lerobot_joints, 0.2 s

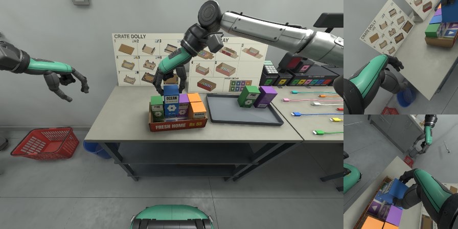R joints 109 32 -89 87 122 -68 -43, 498 4 193, 0 0 -100, -10 99 0, 49, tips 16 14 124, 24 78 125, 6 78 125, -11 43 56, -22 42 51. L joints 109 88 -87 113 96 -64 -1, 488 341 187, 0 0 -100, -90 44 0, 42, tips 15 -19 124, 24 -75 125, 7 -75 125, -10 -40 66, -21 -39 59. Torso joints 211. Base. Head 0 38. Camera 157 0 438, 68 0 -74, 0 -100 0
{"right_j1.pos": 108.9, "right_j2.pos": 31.9, "right_j3.pos": -89.2, "right_j4.pos": 87.2, "right_j5.pos": 122.4, "right_j6.pos": -68.3, "right_j7.pos": -43.4, "right_grip.pos": 51, "right_thumb_x.pos": 16.0, "right_thumb_y.pos": 13.8, "right_thumb_z.pos": 124.3, "right_index_x.pos": 23.9, "right_index_y.pos": 77.9, "right_index_z.pos": 125.3, "right_middle_x.pos": 6.4, "right_middle_y.pos": 77.7, "right_middle_z.pos": 125.5, "right_ring_x.pos": -10.5, "right_ring_y.pos": 43.0, "right_ring_z.pos": 56.0, "right_little_x.pos": -22.1, "right_little_y.pos": 41.7, "right_little_z.pos": 50.9, "left_j1.pos": 109.3, "left_j2.pos": 87.7, "left_j3.pos": -87.3, "left_j4.pos": 112.5, "left_j5.pos": 95.8, "left_j6.pos": -64.4, "left_j7.pos": -0.6, "left_grip.pos": 43, "left_thumb_x.pos": 14.9, "left_thumb_y.pos": -18.5, "left_thumb_z.pos": 124.2, "left_index_x.pos": 23.9, "left_index_y.pos": -75.2, "left_index_z.pos": 125.2, "left_middle_x.pos": 6.5, "left_middle_y.pos": -75.3, "left_middle_z.pos": 125.2, "left_ring_x.pos": -10.0, "left_ring_y.pos": -40.0, "left_ring_z.pos": 66.3, "left_little_x.pos": -21.4, "left_little_y.pos": -39.3, "left_little_z.pos": 59.4, "t1.pos": 210.7, "forward.pos": 0.0, "left.pos": 0.0, "turn_left.pos": 0.0, "pan.pos": 0.1, "tilt.pos": 38.0}

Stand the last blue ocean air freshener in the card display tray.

{"right_j1.pos": 107.5, "right_j2.pos": 32.4, "right_j3.pos": -91.3, "right_j4.pos": 88.2, "right_j5.pos": 121.9, "right_j6.pos": -65.6, "right_j7.pos": -44.5, "right_grip.pos": 35, "right_thumb_x.pos": 16.1, "right_thumb_y.pos": 25.8, "right_thumb_z.pos": 123.3, "right_index_x.pos": 23.2, "right_index_y.pos": 72.9, "right_index_z.pos": 125.3, "right_middle_x.pos": 6.3, "right_middle_y.pos": 71.8, "right_middle_z.pos": 124.3, "right_ring_x.pos": -10.7, "right_ring_y.pos": 43.3, "right_ring_z.pos": 55.9, "right_little_x.pos": -21.7, "right_little_y.pos": 41.7, "right_little_z.pos": 50.8, "left_j1.pos": 109.3, "left_j2.pos": 87.7, "left_j3.pos": -87.3, "left_j4.pos": 112.5, "left_j5.pos": 95.7, "left_j6.pos": -64.3, "left_j7.pos": -0.6, "left_grip.pos": 43, "left_thumb_x.pos": 15.0, "left_thumb_y.pos": -18.4, "left_thumb_z.pos": 124.2, "left_index_x.pos": 23.8, "left_index_y.pos": -75.4, "left_index_z.pos": 125.2, "left_middle_x.pos": 6.5, "left_middle_y.pos": -75.4, "left_middle_z.pos": 125.2, "left_ring_x.pos": -10.1, "left_ring_y.pos": -39.8, "left_ring_z.pos": 65.7, "left_little_x.pos": -20.8, "left_little_y.pos": -38.9, "left_little_z.pos": 59.0, "t1.pos": 211.1, "forward.pos": 0.0, "left.pos": 0.0, "turn_left.pos": 0.0, "pan.pos": 0.1, "tilt.pos": 38.0}
